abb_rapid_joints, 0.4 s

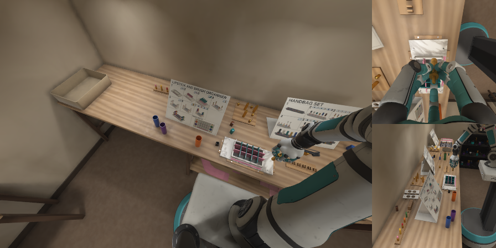R joints 24 19 127 1 34 -149, 440 -164 965, 1 0 -100, -57 82 0, 13, tips 0 -15 146, 14 -4 146, 8 12 146, -9 12 147, -14 -4 146. Torso joints 742. Base. Camera 6 212 1676, 52 20 -83, 36 -93 0
MoveAbsJ [23.6,19.4,126.6,0.7,33.7,-149.1], vmax, fine, tool0;
g_MoveTo 13.3;
Set_thumb [0.0,-14.8,146.0];
Set_index [14.2,-4.0,146.3];
Set_middle [8.4,12.0,145.6];
Set_ring [-8.6,11.6,146.7];
Set_little [-14.0,-4.2,146.2];
Set_torso [742.3];
Set_base [0.0,0.0,0.0];

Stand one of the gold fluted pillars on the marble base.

MoveAbsJ [27.4,24.8,130.7,0.2,24.7,-165.5], vmax, fine, tool0;
g_MoveTo 0.0;
Set_thumb [0.0,5.9,132.2];
Set_index [-13.6,3.8,125.5];
Set_middle [-7.4,-9.9,126.7];
Set_ring [8.3,-13.2,124.8];
Set_little [13.8,3.7,125.4];
